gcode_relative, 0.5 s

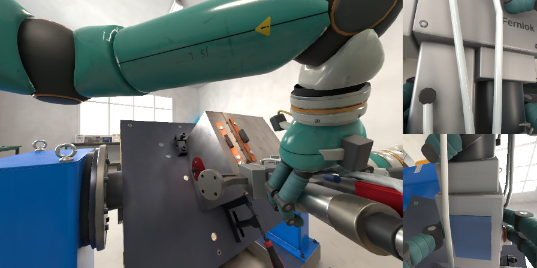R 498 -187 1000, 12 97 -22, 13 21 97, 54, tips 0 -29 146, 12 39 146, -12 45 146. L 413 -157 989, 41 -24 -88, 6 -96 29, 71, tips 0 51 144, 12 -39 146, -12 -35 145. Base. Head 3 0. Camera 199 4 1097, 100 5 0, 5 -100 0

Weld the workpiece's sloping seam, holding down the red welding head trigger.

T1 G91 G1 X-5.0 Y-4.0 Z-8.3 A0.0 B0.0 C0.0 S39.4
T2 G91 G1 X-4.9 Y-4.0 Z-7.7 A0.0 B0.0 C0.0 S56.1
